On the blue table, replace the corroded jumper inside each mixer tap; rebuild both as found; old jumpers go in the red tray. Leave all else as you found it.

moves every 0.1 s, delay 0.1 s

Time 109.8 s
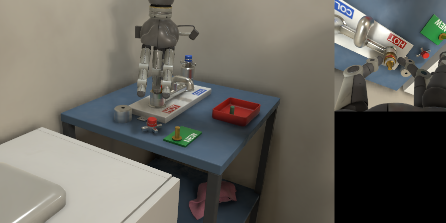C523 R501570472500600500502500400039t500468676i530625657m500530678r470625657e574441446

R500500500500469500500
R500500500500479500500t500504500m500495500
Rt500504500m500495500
Rt500504500m500495500
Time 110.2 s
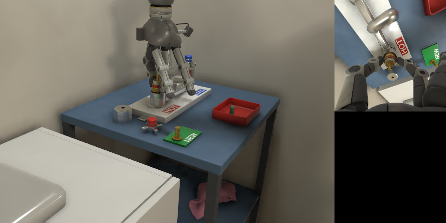C523 R501571472500600500549500413031t500471676i530625657m500526678r470625657e577442450

R500500500500503500500t500501500m500497499
R500500500500506500500t500504499i500497503m500492497r500497503
R500500500500515500500t500508497i500493506m500487495r500493506
R500500500500525500500t500509497i500493506m500485495r500493506
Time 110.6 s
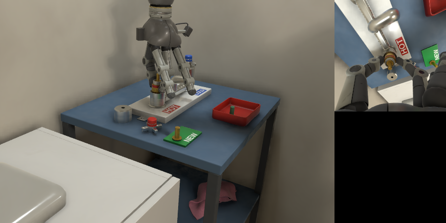C523 R501571472500600500547500412029t500472676i530624657m500524678r470624657e576442450

R500500500500537500500t500510497i500492506m500485495r500492506
R500499500500546500500i500492506r500492506
R500499500500549500500i500492506r500492506
R500500500500550500500i500492505r500492505
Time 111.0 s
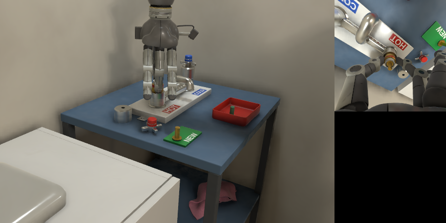C523 R501571472500600500496500400026t500473675i530615665m500523678r470615665e574441446

R500499500500550500500i500492505r500492505
R500499500500551500500i500492505r500492505e489496483
R500500500500551500500i500492505r500492505
R500499501500550500500i500492504
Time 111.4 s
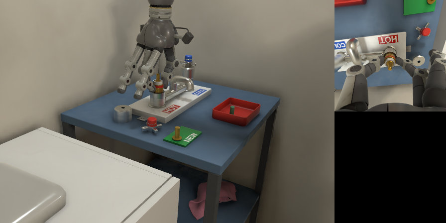C523 R501571472500600500427500431026t500474675i530605671m500523678r470605671e570439439

R500499501500550500500
R500500501500550500500
R501499500500550500500i500496501
R501499501500550500500
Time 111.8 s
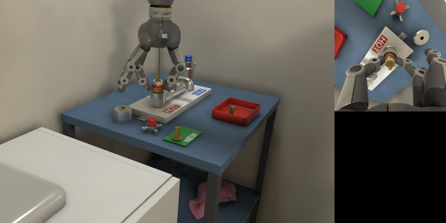C523 R500571472500600500400500501026t500474675i530597675m500523678r470600675e565438433

R501500501500550499500
R501500500500549499500
R501500500500546500500
R501499500500541500500
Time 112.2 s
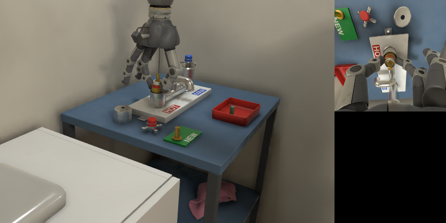C523 R500571472500600500429500570026t500474675i530594676m500523678r470600675e561438427

R501499500500531500500
R501500500500521500500
R501499500500511500500
hold
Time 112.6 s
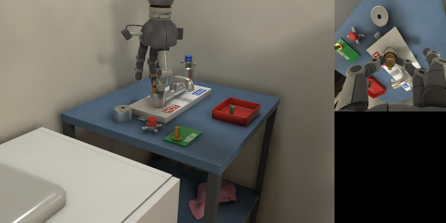C523 R500571473500600500470500596026t500474675i530594676m500523678r470600675e558439423

hold
R501499500500498500500t500507498m500489497
R501500500500498500500t500502499m500496499
R501500500500497500500t500499500m500501500
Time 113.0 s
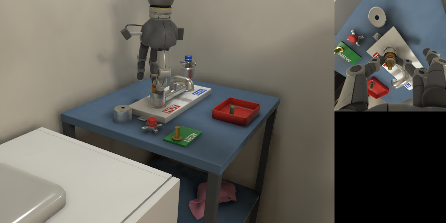C523 R500571473500600500473500596026t500474675i530594676m500523678r470600675e558439422

R501500500500494500500t500498500m500502500
R501500500500485500500t500497500m500503500
R500500500500475500500t500496500m500503500
R499499500500464500500i500504498m500504500r500503498
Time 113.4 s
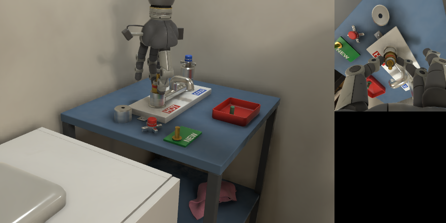C523 R501571473500600500461500592031t500471676i530594676m500526678r470600675e559438423

R499499500500455500500i500511495r500509494
R500500500500450500500i500519490r500514491
R500500500500449500500i500517490r500516489
R500500500500450500500i500515490r500515489
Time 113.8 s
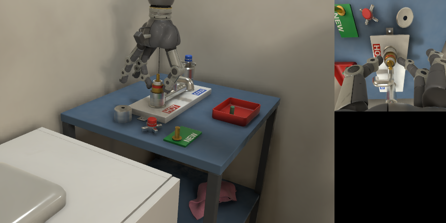C523 R501571473500600500419500559038t500469676i530601673m500529678r470605672e563438429

R500499500500450500500i500512491r500511491
R500500500500450500500i500509493r500507494
R500500500500450500500i500506495r500504497
R500500499500450500500
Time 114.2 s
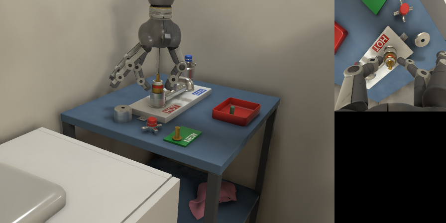C523 R501571472500600500401500485038t500468676i530620661m500530678r470621659e567438436

R500500500500450500500r500501499
R501500500500450500500i500501499
R500500500500451500500
R500500500500450500500r500504497
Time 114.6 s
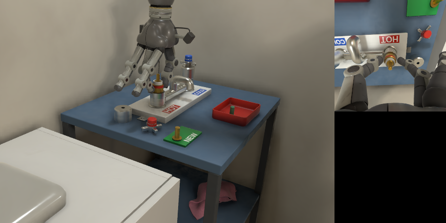C523 R501571472500600500448500415038t500468676i530624657m500530678r470623659e572439442

R500500500500451500500
R501500500500454500500r500503497
R500500500500459500500
R500500500500469500500
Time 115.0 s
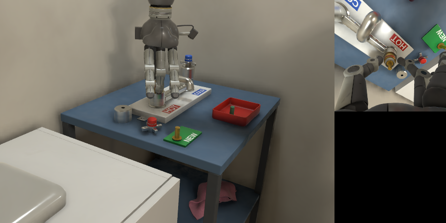C523 R501571472500600500519500402038t500468676i530624657m500530678r470625657e575441448

R500500500500479500500
R500500500500490500500
hold
R500500500500500500500
